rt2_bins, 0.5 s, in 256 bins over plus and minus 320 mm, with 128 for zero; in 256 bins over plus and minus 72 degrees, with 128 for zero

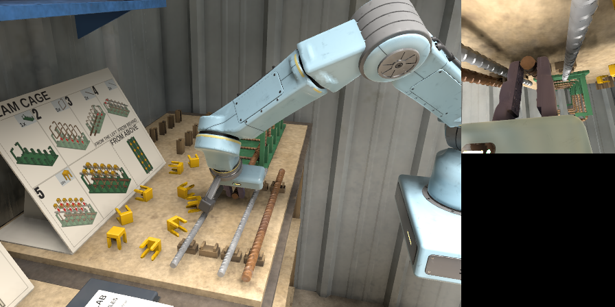R 571 135 48, 0 -50 -87, 100 0 0, 17. Base. Camera 376 880 468, 24 -89 -39, -97 -26 0

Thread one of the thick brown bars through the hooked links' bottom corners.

0 128 128 128 128 128 128 254 128 128 128
